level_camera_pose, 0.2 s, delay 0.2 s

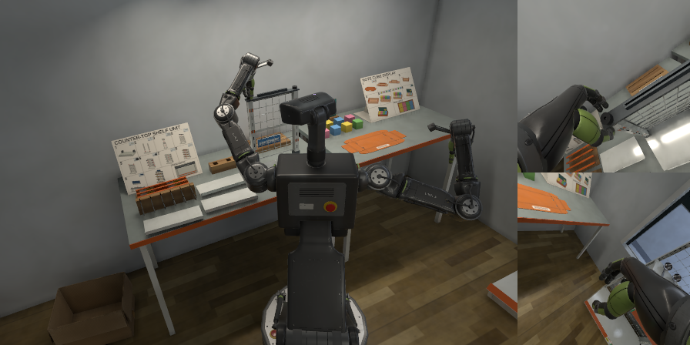R 763 792 1282, 5 100 6, 59 -8 80, 42, tips 15 18 124, 24 75 125, 6 75 125, -10 40 66, -21 39 59. L -93 606 1683, 0 100 0, 40 0 -92, 40, tips 15 -19 124, 24 -74 125, 6 -74 125, -10 -40 66, -22 -39 60. Base. Camera 1798, -4 53 85, 100 7 0
R691698570505600506559492580042t500500500i500500500m500500500r500500500l500500500 L477651671500600500540500408040t500500500i500500500m500500500r500500500l500500500 B500500500

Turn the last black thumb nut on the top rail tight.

Rt500499500m500501500 L477652671500600500540500408032t500496500i500505500m500505500
